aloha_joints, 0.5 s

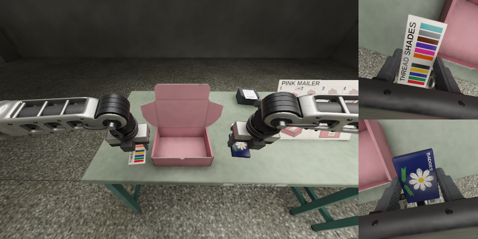R joints 97 60 -108 130 -110 75 -102, 386 -218 162, 27 -2 -96, -9 -100 -1, 59. L joints 81 46 -91 127 -112 87 -93, 380 149 152, 22 3 -98, 11 -99 -1, 54. Torso joints 450. Base. Head 0 43. Camera 123 -1 528, 73 0 -68, 0 -100 0
[1.419, 0.809, -1.590, 2.211, -1.955, 1.527, -1.619, 0.49, 1.701, 1.055, -1.879, 2.274, -1.919, 1.311, -1.779, 0.53, 0.450, 0.000, 0.000, 0.000, 0.000, 0.751]

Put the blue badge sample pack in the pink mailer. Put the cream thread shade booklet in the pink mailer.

[1.380, 0.398, -1.578, 1.605, -1.817, 1.474, -1.914, 0.46, 1.702, 1.054, -1.880, 2.280, -1.931, 1.317, -1.771, 0.51, 0.450, 0.000, 0.000, 0.000, 0.001, 0.749]
